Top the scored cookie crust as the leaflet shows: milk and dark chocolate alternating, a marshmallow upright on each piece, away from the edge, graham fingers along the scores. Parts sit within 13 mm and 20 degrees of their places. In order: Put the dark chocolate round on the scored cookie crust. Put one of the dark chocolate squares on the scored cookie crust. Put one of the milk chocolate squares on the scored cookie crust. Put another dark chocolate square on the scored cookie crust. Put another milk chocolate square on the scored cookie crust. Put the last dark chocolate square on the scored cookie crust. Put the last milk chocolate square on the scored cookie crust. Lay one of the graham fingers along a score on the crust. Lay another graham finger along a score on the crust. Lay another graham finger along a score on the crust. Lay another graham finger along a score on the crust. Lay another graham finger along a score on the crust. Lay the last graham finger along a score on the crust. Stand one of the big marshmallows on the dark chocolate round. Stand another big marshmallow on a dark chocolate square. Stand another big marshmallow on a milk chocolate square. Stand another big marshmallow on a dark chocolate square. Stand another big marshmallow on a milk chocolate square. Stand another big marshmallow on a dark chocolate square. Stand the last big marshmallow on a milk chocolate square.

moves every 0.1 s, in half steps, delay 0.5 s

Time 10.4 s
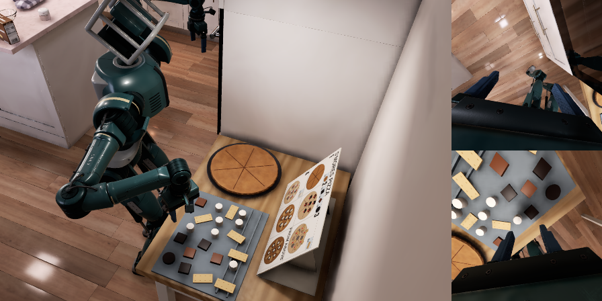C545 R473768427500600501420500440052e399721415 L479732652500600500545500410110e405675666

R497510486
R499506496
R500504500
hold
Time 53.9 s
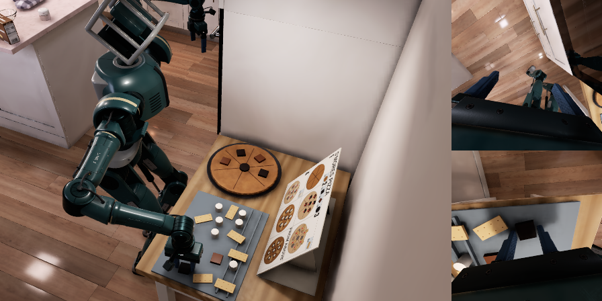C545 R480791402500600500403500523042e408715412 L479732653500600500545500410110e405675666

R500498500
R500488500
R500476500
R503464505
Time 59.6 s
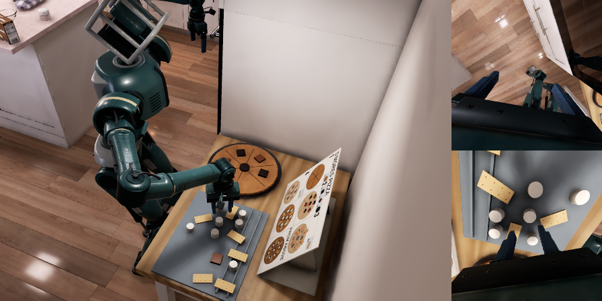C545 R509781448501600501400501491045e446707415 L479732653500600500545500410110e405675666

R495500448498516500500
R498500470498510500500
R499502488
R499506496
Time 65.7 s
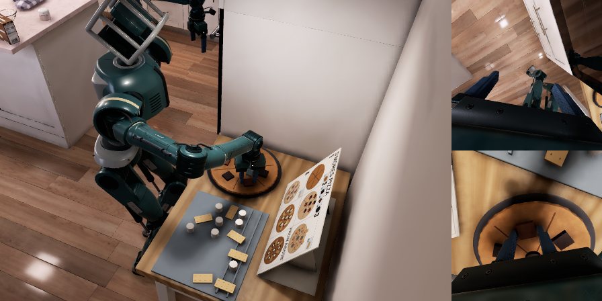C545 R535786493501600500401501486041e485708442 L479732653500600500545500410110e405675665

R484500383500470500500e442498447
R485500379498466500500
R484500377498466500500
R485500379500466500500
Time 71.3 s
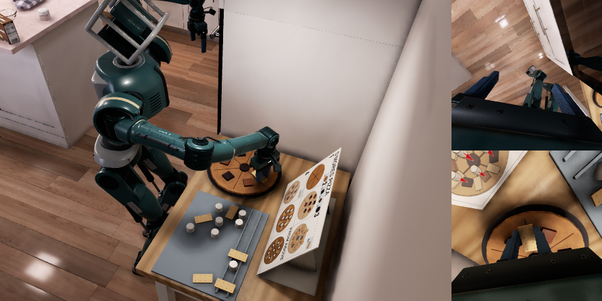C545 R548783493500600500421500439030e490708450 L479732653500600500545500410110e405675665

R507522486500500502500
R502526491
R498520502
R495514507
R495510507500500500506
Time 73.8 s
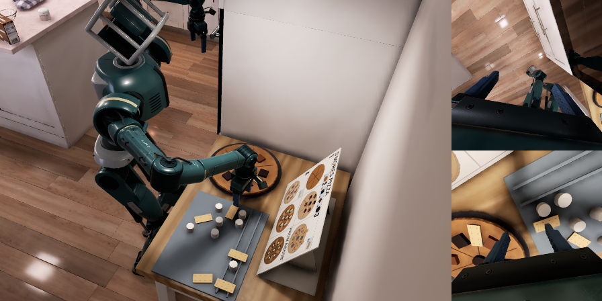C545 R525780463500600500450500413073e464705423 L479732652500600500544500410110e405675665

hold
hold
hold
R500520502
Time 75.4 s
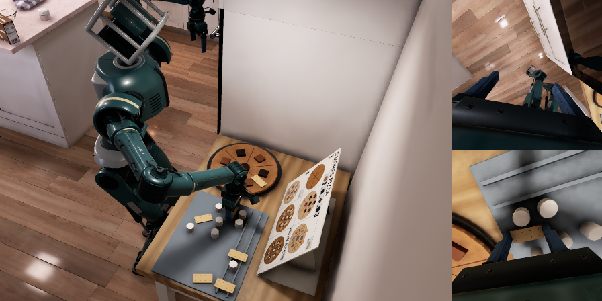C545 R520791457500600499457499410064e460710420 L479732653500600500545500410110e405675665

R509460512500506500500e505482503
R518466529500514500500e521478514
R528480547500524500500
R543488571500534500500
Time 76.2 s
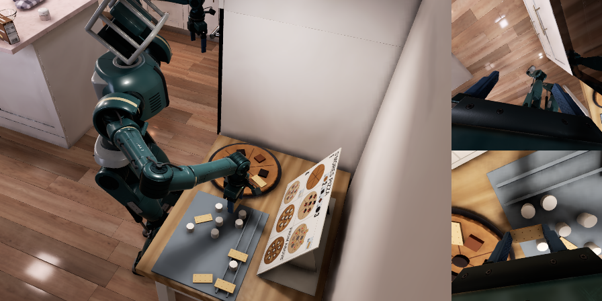C545 R523782463500600499448500414062e464706423 L479732652500600500544500410110e405676665

R566500609500554498500
R563504603500550498500
R559506596500548498500
R549506580500540498500e537508588
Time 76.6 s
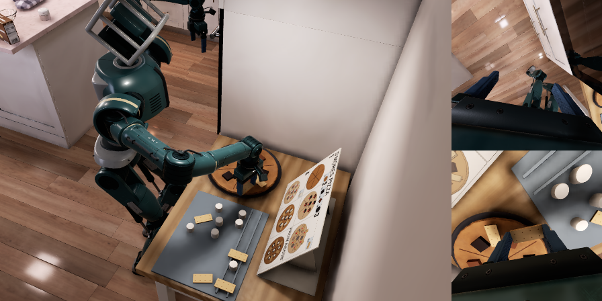C545 R536780484499600500422499437062e481705438 L479732653500600500545500410110e405675665

R539506561500530498500
R526508537502520498500
R515510521502512498500
R508508509
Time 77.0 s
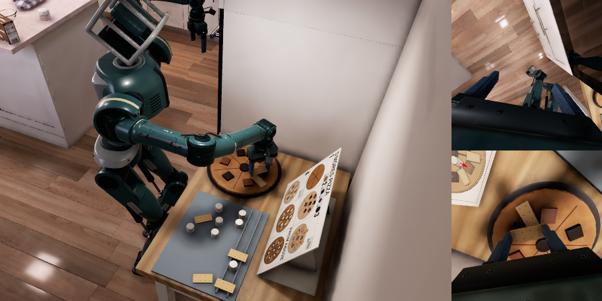C545 R547781503499600499406499466062e491707453 L479732653500600500545500410110e405675665

R500506502
R500504498
hold
hold
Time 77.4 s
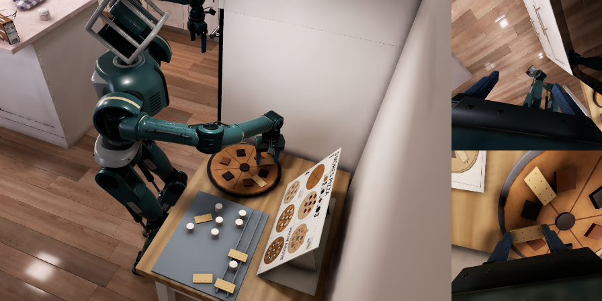C545 R555782515500600500401500487062e498710470 L479732653500600500544500410110e405674665

hold
R506510499
R512520499
R506524501
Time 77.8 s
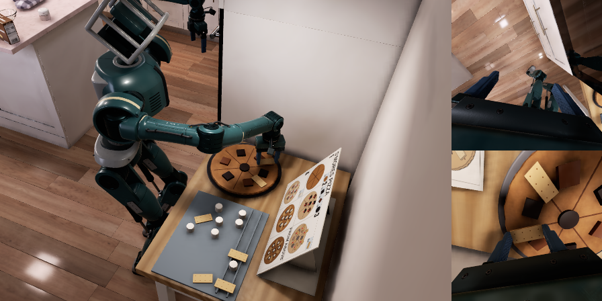C545 R555783516500600500401500487062e498710471 L479732653500600500544500410110e405674665

R498520500500502500500
R492512500
R491508498500500500507
hold
hold
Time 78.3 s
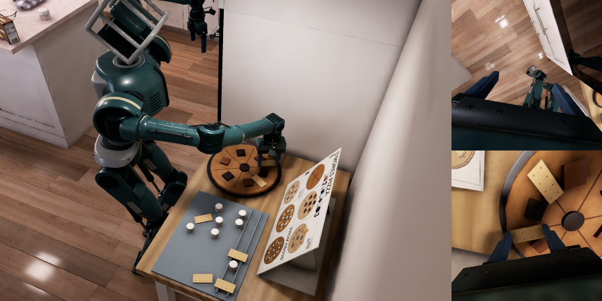C545 R557786516500600500401500487062e498712472 L479732653500600500545500410110e405674665

hold
R500498500
R500488500
R500476498
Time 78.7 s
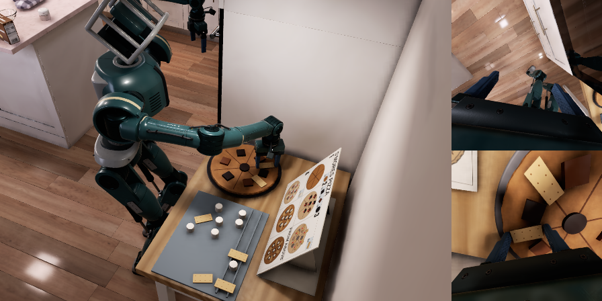C545 R555788515500600500401500487069e498713471 L479732653500600500545500410110e405674665

R495466495
R490462490
R476474474
R458490456500498502500
R437498434500496502500
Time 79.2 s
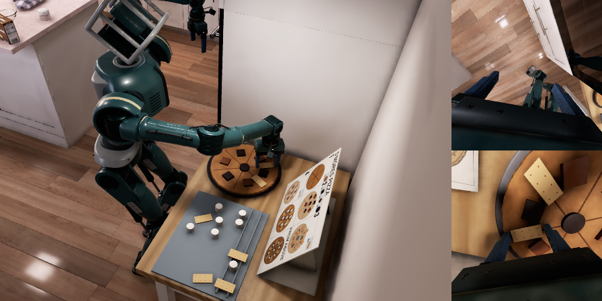C545 R555786515500600500401500487069e498712471 L479732653500600500545500410110e405674665

R423498416500494500500
R411498406500494500500
R406498401500494502500e422478394
R405498399500494502500
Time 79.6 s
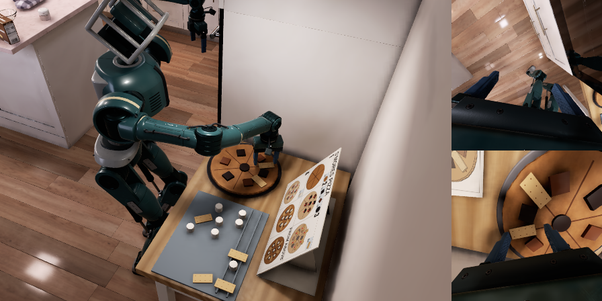C545 R551781511500600500401500487069e497708466 L479732653500600500545500410110e405674665

R403498400500494502500
R403500398
R403500398498496502500
R406500401498494502500
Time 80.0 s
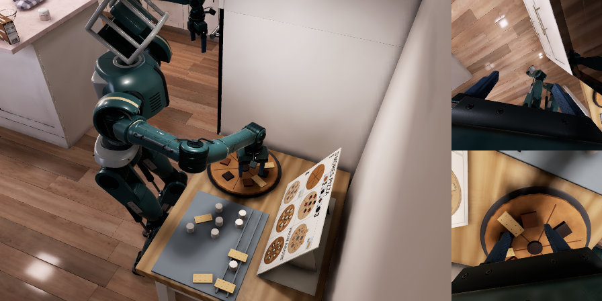C545 R532780491501600500402501482069e482704439 L479732652500600500544500410110e405675665

R414500410500494502500
R429500425500496502500
R447500442498496500500
R467500462
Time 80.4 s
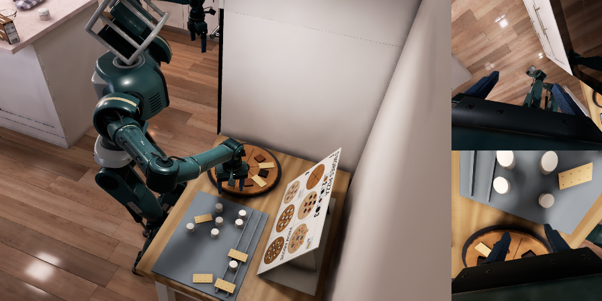C545 R512780470500600500402500479069e459704420 L479732652500600500545500410110e405675665

R479502478
R492504489
R497506496
hold
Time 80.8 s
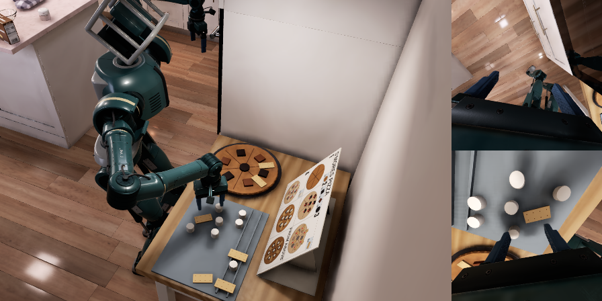C545 R498780455500600501403500476069e440707413 L479732652500600500545500410110e405675665

hold
hold
R496520501500500502504
R492540500500498502497
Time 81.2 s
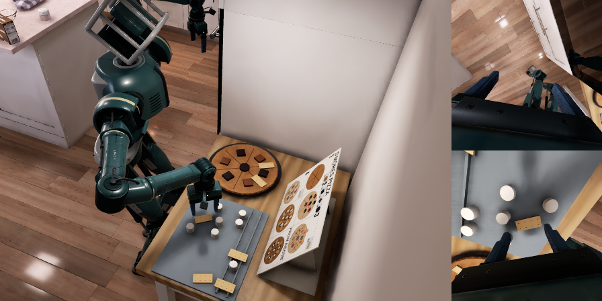C545 R494780451500600500403500475069e432709411 L479732653500600500545500410110e405675665

R491544498500498500497
R496538499
R500526500502500500497
R502516500
R500506500500500500497
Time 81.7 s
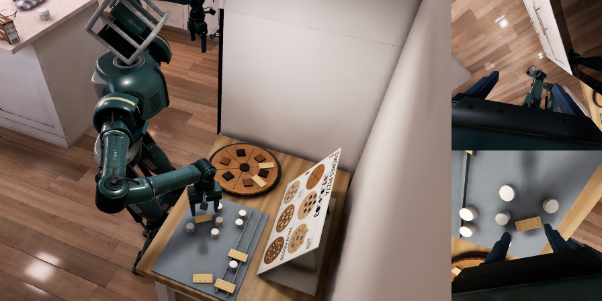C545 R494782451500600500403500475073e432710411 L479732653500600500545500410110e405675665

hold
R500500500500500500497
R500500500
hold
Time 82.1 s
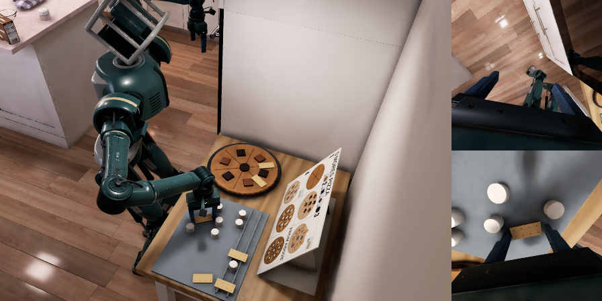C545 R493790451500600500403500474067e434711411 L479732653500600500545500410110e405675665

R500498500
R500488500
R500476502
R503466505e496488503
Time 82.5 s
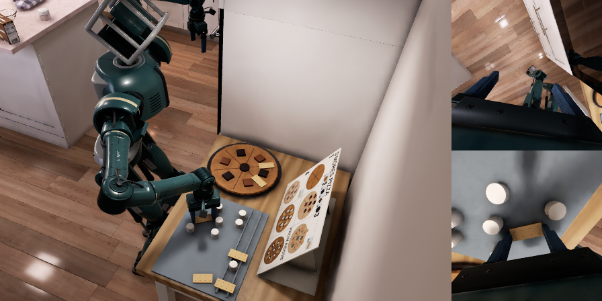C545 R493791451499600500403500474063e434711412 L479732653500600500545500410110e405675665

R508462511500496500500
R518468529500490500500
R529478549500484500500
R542486575500478500500
R554490593500472500500e607474535
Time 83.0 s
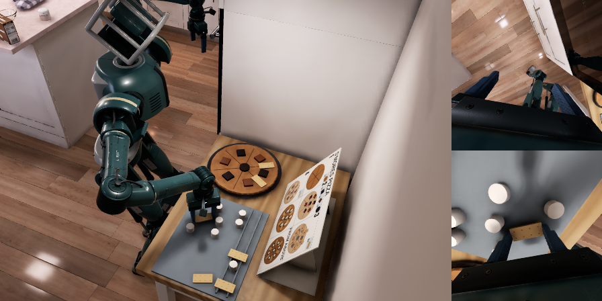C545 R493789451499600500403500474063e433711411 L479732653500600500545500410110e405675665

R561492604500468500500e621474552
R564494609500466500500e620476565
R565498613502464500500
R565500613502464500500
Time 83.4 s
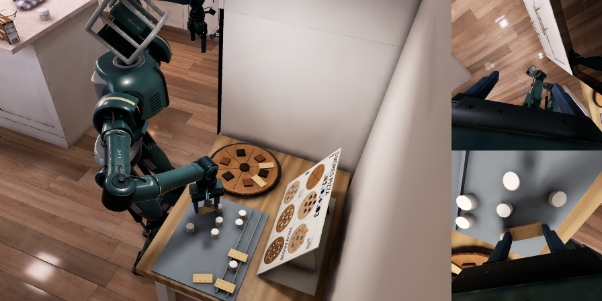C545 R496782457500600500405500468063e439708412 L479732652500600500545500410110e405675665

R565500613502464500500
R565500613502466498500
R565500613502466498500
R564502609500466500500
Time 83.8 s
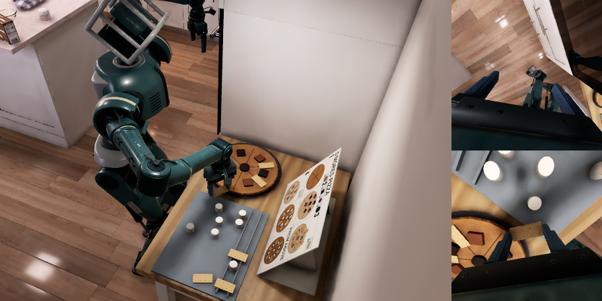C545 R508780478499600500415499448063e463703423 L479732653500600500544500410110e405675665

R563502605500466500500e556510609
R559504598502468498500
R550506581502474498500
R538508562502480498500
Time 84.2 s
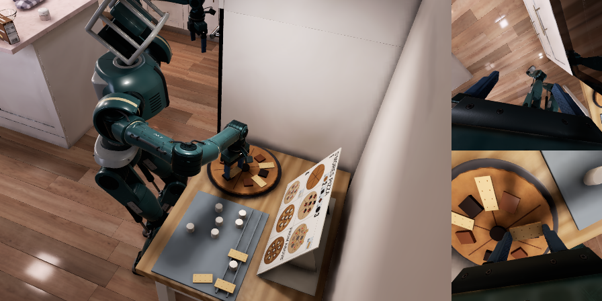C545 R524780505499600500434500425063e488704447 L479732653500600500545500410110e405675665

R524506538502486498500
R515506521
R508508509500498500500
hold
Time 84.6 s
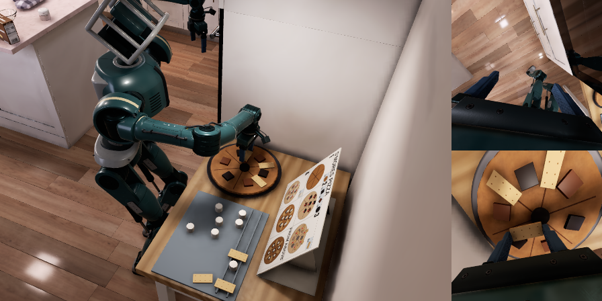C545 R535780525499600500451499413063e496706465 L479732653500600500545500410110e405675665

R502504498
R500502498500500498500
hold
hold
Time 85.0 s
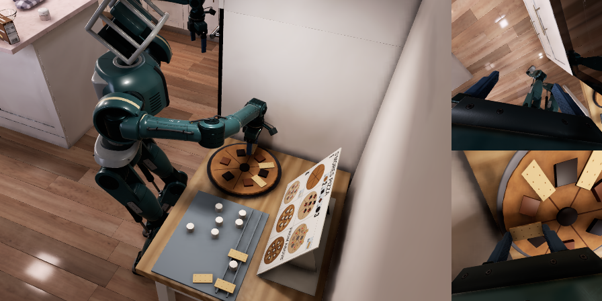C545 R541782535499600500461500408063e499709475 L479732653500600500544500410110e405675665

R503510505
R506520509
R501526506
R500520498
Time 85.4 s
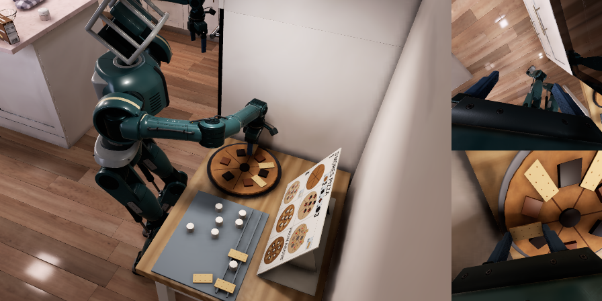C545 R541783535500600500461500408063e499709476 L479732653500600500545500410110e405675665

R496514493
R496510491500500500506
hold
R500500498
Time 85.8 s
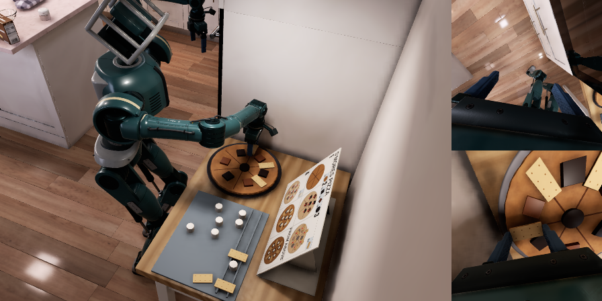C545 R542785536500600500461500408063e499711477 L479732653500600500545500410110e405675665

R500488500
R500476498
R499464494500502500500
R499462484500506500504
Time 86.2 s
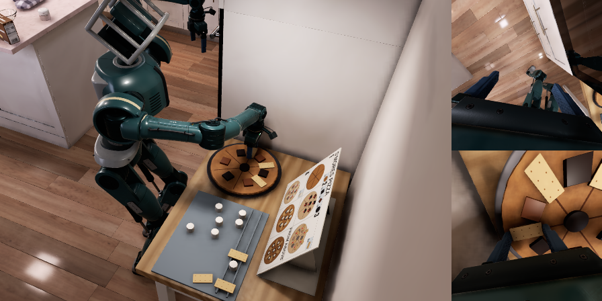C545 R541788535500600500461500408068e499712477 L479732652500600500544500410110e405675665

R496474462500514500500
R491490437500524500500
R486498407500534500500
R484500383500542500500e463482403
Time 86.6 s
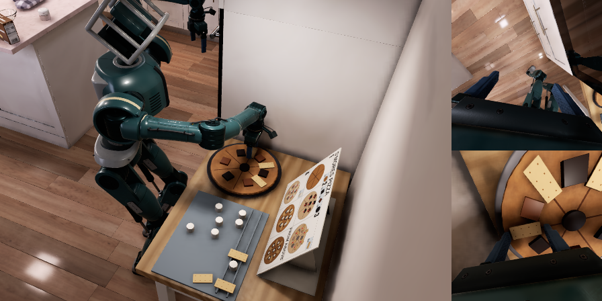C545 R541786535500600500461500408069e499711476 L479732653500600500545500410110e405675665

R482500365500550500500
R479498359500552502500
R478500357500552502500
R480500357498552500500
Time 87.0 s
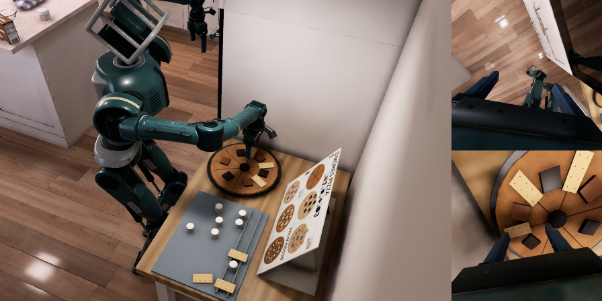C545 R540781524500600500450500414073e496707463 L479732653500600500545500410110e405675665

R478500357498552500500
R478500357498552502500e429496433
R480500357500552502500e428498442
R480500357500552500500e430502449
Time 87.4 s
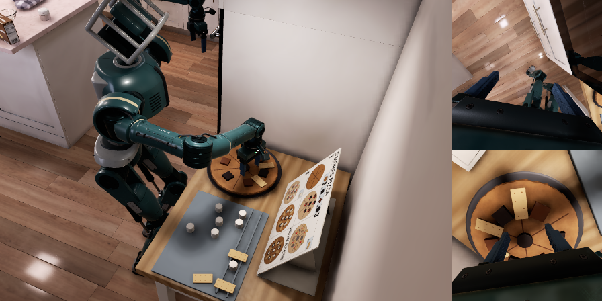C545 R536780496500600501422501437073e484704441 L479732653500600500545500410110e405675665

R480502355498554500500
R480500357498552500500
R479500363498550500500
R481500373498546500500
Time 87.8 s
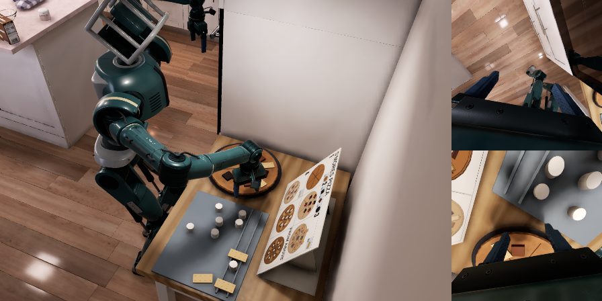C545 R532781469500600500406500467073e472704429 L479732652500600500544500410110e405675665

R484500397498538500500
R489500419500530500500
R493500448500520500500
R496502470498512500500
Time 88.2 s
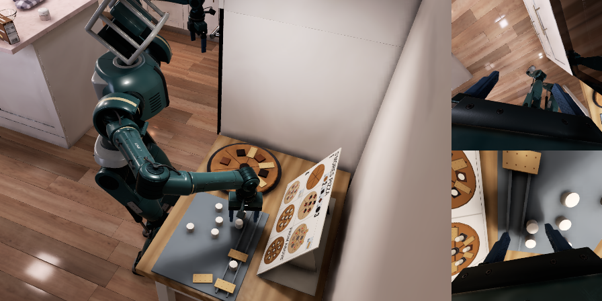C545 R527781435500600501400500510073e455706418 L479732653500600500544500410110e405675665

R498504488
R499504496
hold
R502502500
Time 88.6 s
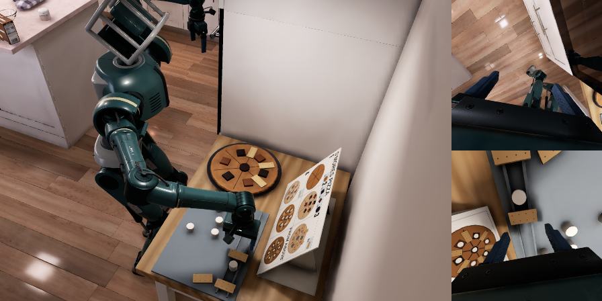C545 R524781416500600501406500534073e451708416 L479732653500600500545500410110e405675665

hold
hold
R498514502
R496528503500500500497e502502502
